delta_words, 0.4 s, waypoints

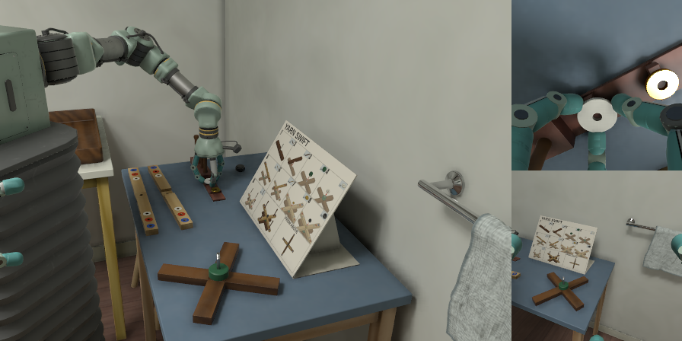R -323 308 559, 79 7 61, 54 39 -75, 142, tips 0 -82 147, 71 41 147, -71 41 147. L -132 675 1402, 1 100 0, 35 -1 -94, 32, tips 0 24 146, 20 -11 146, -21 -12 146. Base. Camera 1477, 1 42 91, 100 -2 0

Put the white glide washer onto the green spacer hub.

R right 0 tipaway 0 L right 1 up 32 near 7 tipaway 2 tipleft 2 close 15t500489496i487507494m514508493 B500500500
